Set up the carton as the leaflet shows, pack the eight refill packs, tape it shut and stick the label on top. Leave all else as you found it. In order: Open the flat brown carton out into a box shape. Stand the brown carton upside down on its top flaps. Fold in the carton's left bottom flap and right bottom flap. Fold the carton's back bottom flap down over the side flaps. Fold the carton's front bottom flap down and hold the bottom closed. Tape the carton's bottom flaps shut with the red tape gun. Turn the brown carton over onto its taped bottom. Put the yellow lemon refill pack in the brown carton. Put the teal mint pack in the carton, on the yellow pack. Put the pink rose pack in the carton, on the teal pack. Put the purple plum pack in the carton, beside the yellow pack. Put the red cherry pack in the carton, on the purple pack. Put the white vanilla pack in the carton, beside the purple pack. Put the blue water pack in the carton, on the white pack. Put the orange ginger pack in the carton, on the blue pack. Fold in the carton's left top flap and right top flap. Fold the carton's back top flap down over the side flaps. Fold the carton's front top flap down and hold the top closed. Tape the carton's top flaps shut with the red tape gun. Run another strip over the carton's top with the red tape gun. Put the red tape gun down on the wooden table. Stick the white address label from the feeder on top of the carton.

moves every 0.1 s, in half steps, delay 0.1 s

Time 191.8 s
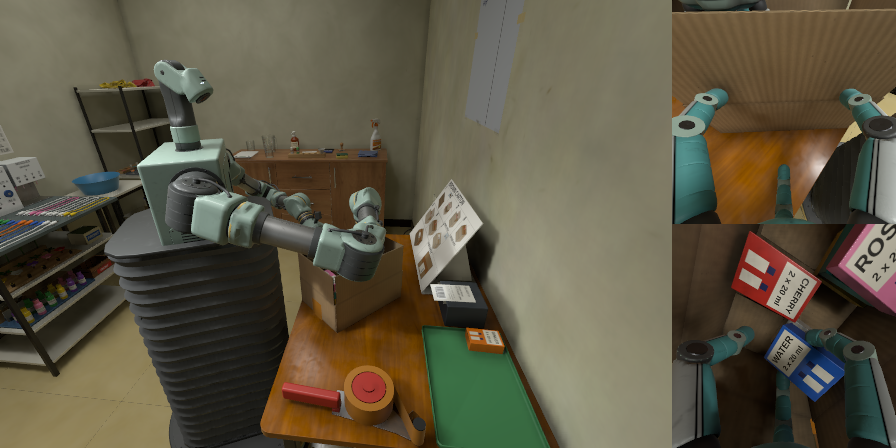C526 R518648459500600500440500580063t500454647i532517647m467517647e508589389 L488642476548553430443457430135t500575647i566462646m435462647e415619571

R489522512
R492516509
hold
hold
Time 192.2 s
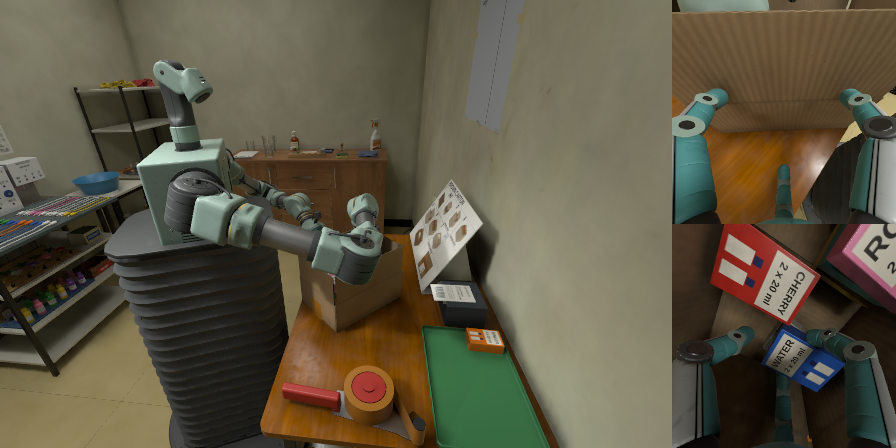C526 R517651461500600500440500580063t500454647i532517646m468517646e507591391 L488642476548553430443457430135t500575647i566462646m435462647e415619571

hold
hold
Ri499500500m501500500
R499496499i500500501m501500500
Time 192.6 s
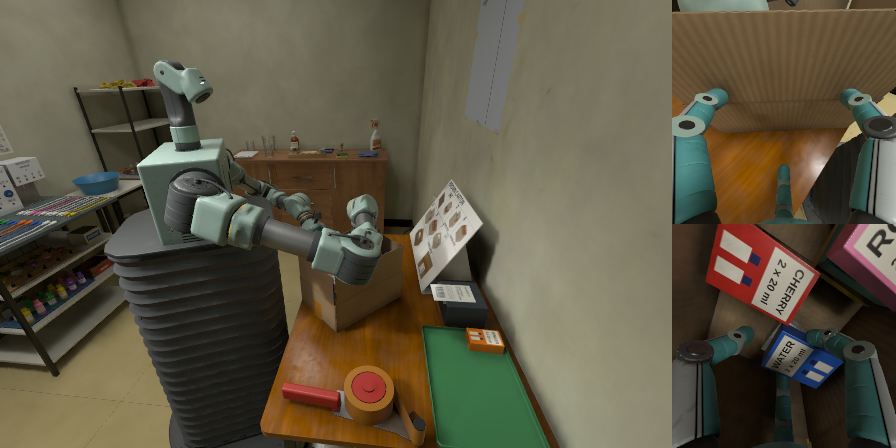C526 R517652461500600500440500580064t500454647i532517646m468517646e507592391 L488642476548553430443457430135t500575647i566462646m435462647e415619571

R499494499t500498500i501501500m499501500
R499492499t500497500i501501500m498502500
R499490499t500495500i502502499m497502500
R499488499i507505500m493505500
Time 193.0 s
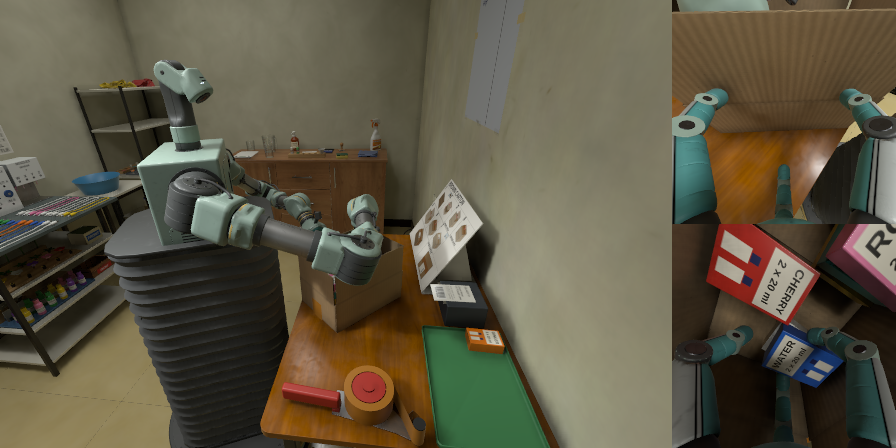C526 R517651461500600500440500580068t500452647i535518647m465518647e507591391 L488642476548553430443457430135t500575647i566462646m435462647e415619571

R499476499t500499500i507505500
R498458496t500503500i505504500
R498426493m498502500
R499394486
